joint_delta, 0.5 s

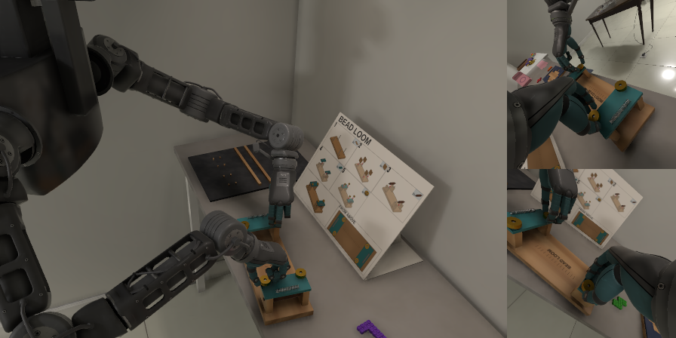R joints 31 37 -46 108 37 -66 18, 525 -108 97, 0 1 -100, 84 54 1, 25, tips 15 25 125, 24 65 126, 6 66 126, -10 40 66. L joints 44 34 -51 88 81 -72 -52, 527 109 96, -1 1 -100, -5 100 1, 25, tips 15 -26 125, 23 -67 125, 6 -66 126, -10 -40 66. Torso joints 411. Base. Camera 586 -791 866, -11 82 -56, 99 14 0

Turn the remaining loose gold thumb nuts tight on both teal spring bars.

R500499500500499500501481t500504499i499494499m500494500r500500500 L500500500500500500500493t500499500i500505500m500505500r500500500
